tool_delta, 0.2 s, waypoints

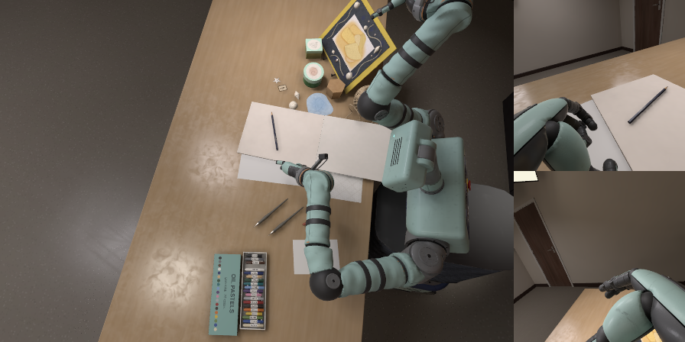R 294 696 778, -88 46 12, 15 1 99, 81, tips 13 -10 103, 18 89 104, 3 90 105. L 93 1137 506, 14 83 55, 97 -2 -22, 27, tips 13 -12 90, 14 -67 91, 5 -37 62. Camera 1971, -2 92 39, 100 3 0

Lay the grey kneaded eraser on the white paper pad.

R500500500500500500500 L454537477486507516503t499503500i499498500m500500500
